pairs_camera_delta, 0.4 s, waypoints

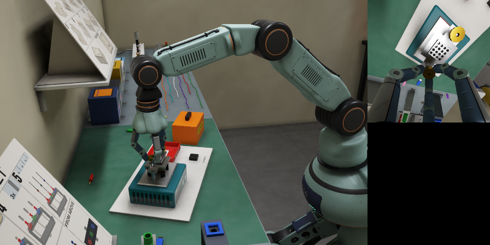R -88 97 1011, 4 90 42, 99 1 -11, 20, tips 0 -18 146, 17 9 146, -15 9 146. Base. Camera 1469, -4 -91 -42

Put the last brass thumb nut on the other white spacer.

position x=-4 y=+1 z=+0 rotation rx=-0.1 ry=-0.7 rz=+0.0 grip=-15 thumb thumb_x=+0 thumb_y=+13 thumb_z=-6 index index_x=-18 index_y=-9 index_z=-10 middle middle_x=+17 middle_y=-10 middle_z=-10 | base forward=+0 left=+0 turn_left=+0.0
